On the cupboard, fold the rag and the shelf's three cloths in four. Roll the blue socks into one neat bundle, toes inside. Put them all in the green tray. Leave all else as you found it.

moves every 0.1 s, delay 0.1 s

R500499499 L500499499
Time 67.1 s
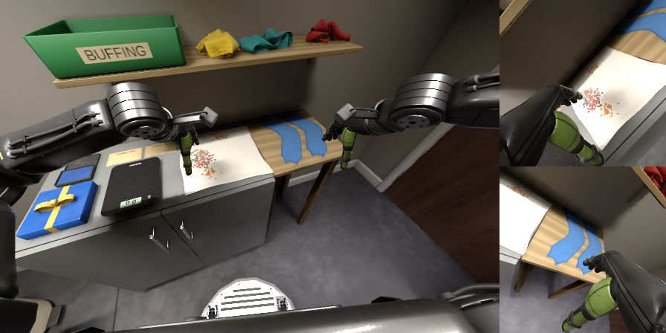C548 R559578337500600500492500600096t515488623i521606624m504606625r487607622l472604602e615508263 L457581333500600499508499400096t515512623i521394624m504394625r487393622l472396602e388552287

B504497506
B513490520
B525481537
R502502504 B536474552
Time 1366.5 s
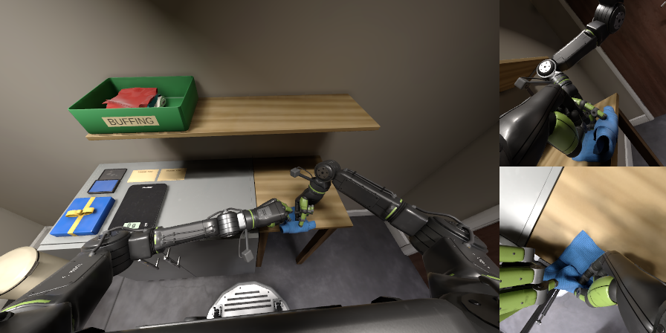C548 R548651317480555419486580558000t515539625i516559625m506545562r490543556l478542551e608596281 L535643315565573521430568477000t521456580i517453624m506457574r490460566l478462560e417610278

R500499502502505500500e504496498 L503500499
R500499501501505500500 L503500499
R500499501501505500500 L503500499
R499499501 L503500500
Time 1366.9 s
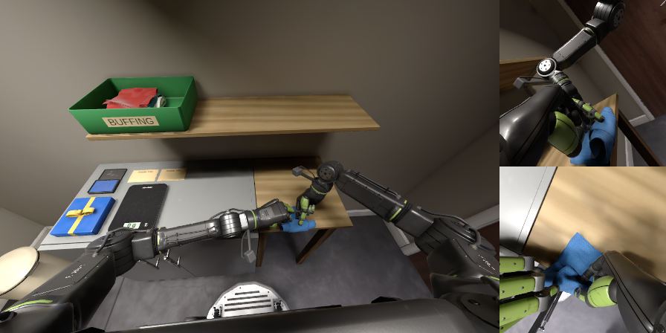C548 R548651318474557422491579561000t515540625i516559625m506545562r490543556l478542551e609595280 L536643315565573521430568477000t521456580i517453624m506457574r490460566l478462560e418611278

R499498501501502500500 L503500500
hold
L501499498
hold
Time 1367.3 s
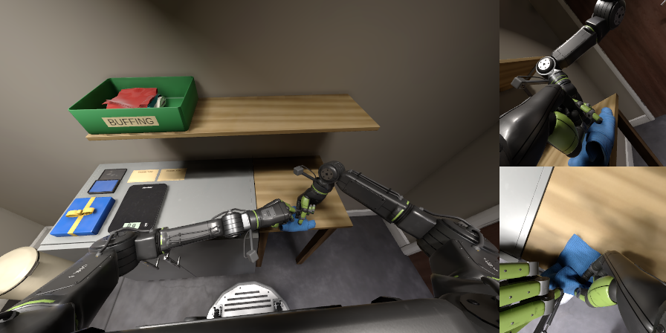C548 R548651319471558424493578562000t515540625i516559625m506545562r490543556l478542551e610595279 L538644315565573521430568477000t521456580i517453624m506457574r490460566l478462560e420611279

hold
hold
L499501500
L499503500
L500506501501501499500
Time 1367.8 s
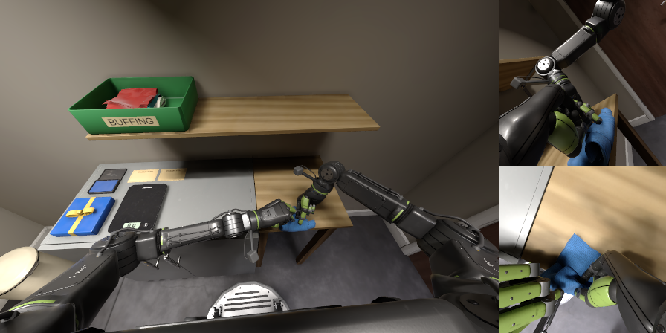C548 R548651319471558424493578562000t515540625i516559625m506545562r490543556l478542551e610595279 L538644315565573521430568477000t521456580i517453624m506457574r490460566l478462560e420611278

L500509501
L500510501
L500509500
L500507500
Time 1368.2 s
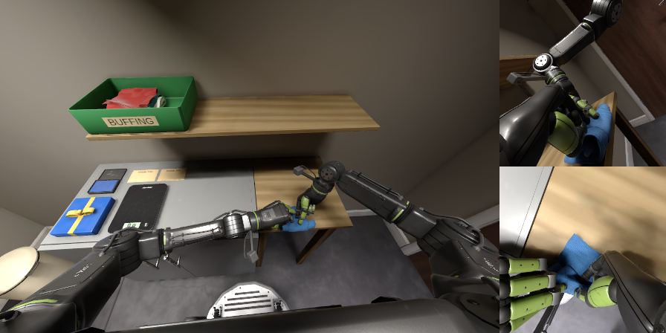C548 R548651319471558424493578562000t515540625i516559625m506545562r490543556l478542551e610595279 L538648316565573521431569478000t521456580i517453624m506457574r490460566l478462560e421612279

L500504500
hold
hold
hold
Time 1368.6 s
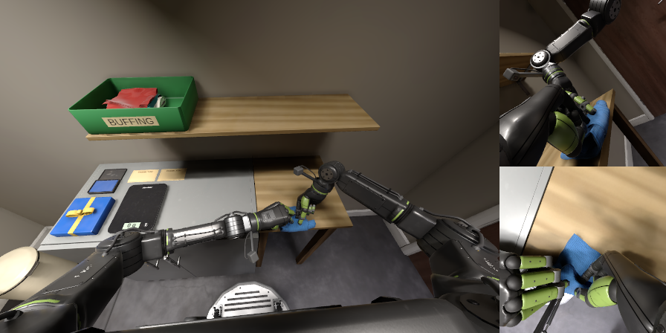C548 R548651319471558424493578562000t515540625i516559625m506545562r490543556l478542551e610595279 L539650316565573521431569478000t521456580i517453624m506457574r490460566l478462560e422612279

L499500499i500498501
hold
L500501499i500498501
hold
L500500499i499499500
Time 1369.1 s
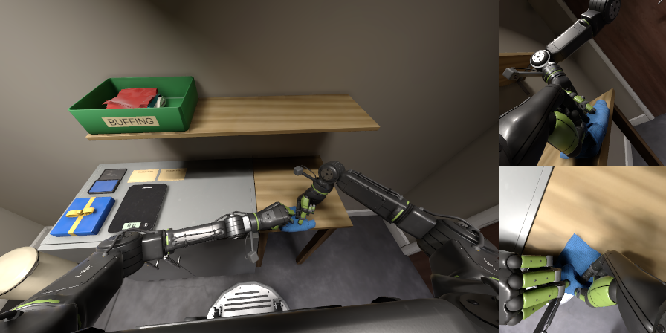C548 R548651319471558424493578562000t515540625i516559625m506545562r490543556l478542551e610595279 L539651316565573521431569478000t521456580i517452625m506457574r490460566l478462560e422612279

L499500499
L499501499
Li499496501
L499501499
hold
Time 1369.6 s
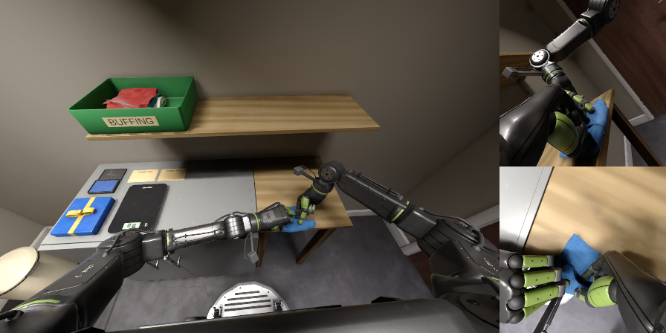C548 R548651319471558424493578562000t515540625i516559625m506545562r490543556l478542551e610595279 L539651316565573521431569478000t521456580i517453624m506457574r490460566l478462560e423612279

L500501499i499496501
L500501499i499495501
L499501499
L499501500
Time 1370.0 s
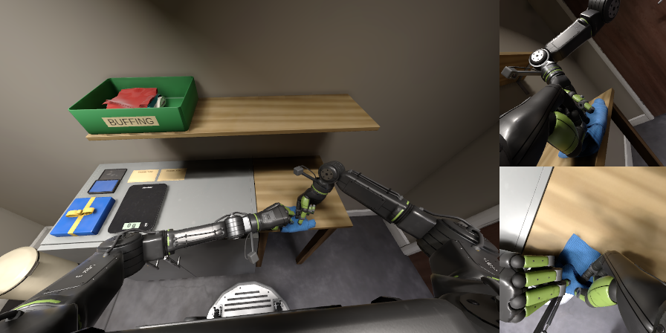C548 R548651319471558424493578562000t515540625i516560625m506545562r490543556l478542551e610595279 L539652316565573521431569478000t521456580i517453624m506457574r490460566l478462560e423612278

Li499495502
L500501499
hold
R499499499 L500501499i500498500
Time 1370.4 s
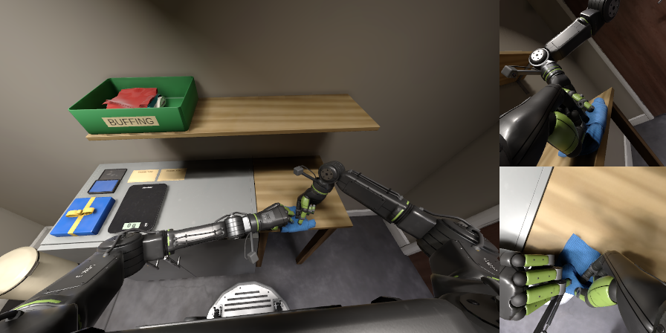C548 R548651319471558424493578562000t515540625i516560625m506545562r490543556l478542551e610595279 L539652316565573521431569478000t521456580i517450625m506457574r490460566l478462560e423612278

L499499499i500499500
Li500501500
Li499499501
Li500502500
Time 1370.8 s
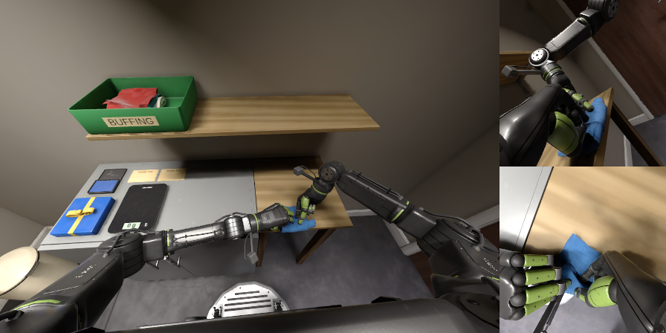C548 R548651319471558424493578562000t515540625i516560625m506545562r490543556l478542551e610595279 L538652316565573521431569478000t521456580i517449625m506457574r490460566l478462560e423613278

hold
Li500502499
hold
L500501499i500502499
L500502499499500500500
